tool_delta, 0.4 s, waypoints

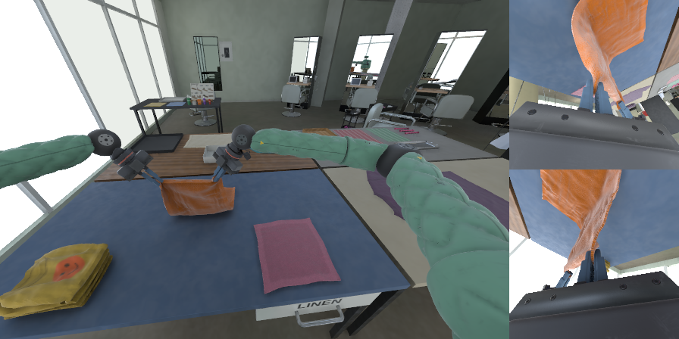R -156 408 554, -57 82 -7, 67 42 -61, 3. L -375 407 527, 57 82 7, 52 -42 75, 6. Base. Head -7 33. Camera 1474, 0 55 83, 100 0 0

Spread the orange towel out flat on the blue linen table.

R488539530500501504497 L488461530500500496501 B500499500
